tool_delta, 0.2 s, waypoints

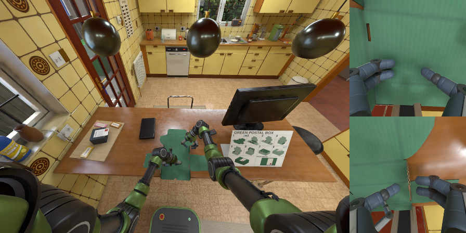R 120 879 461, -3 97 -26, 100 2 -5, 28, tips 0 -23 129, 12 22 131, -12 22 131. L -24 923 340, 1 100 7, 100 -1 -5, 47, tips 0 33 130, 12 -31 131, -12 -32 131. Base. Camera 927, 0 74 68, 100 0 0

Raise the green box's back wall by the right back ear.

R501501501497498500497t500502499i500498499m500498499 L498499509501500500501t500502501i500500500m500501502 B500500500
